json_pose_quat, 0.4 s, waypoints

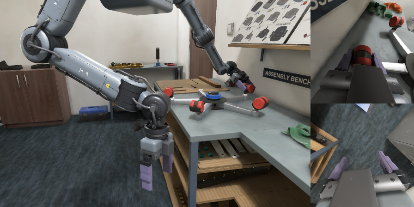R 171 -295 -11, 4 -11 -99, -21 -97 10, 94. L 424 551 71, 58 -64 -50, -73 -68 4, 59. Base. Camera 360 -740 363, -37 88 -30, 92 38 -3
{"right": {"position": [0.171, -0.295, -0.011], "rotation": [0.055, 0.993, -0.103, 0.024], "gripper": 0.094}, "left": {"position": [0.424, 0.551, 0.071], "rotation": [0.213, 0.799, -0.336, 0.450], "gripper": 0.059}, "base": [0.000, 0.000, 0.000]}

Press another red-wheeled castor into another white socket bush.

{"right": {"position": [0.171, -0.295, -0.012]}, "left": {"position": [0.424, 0.552, 0.072], "rotation": [0.207, 0.799, -0.335, 0.455], "gripper": 0.070}}
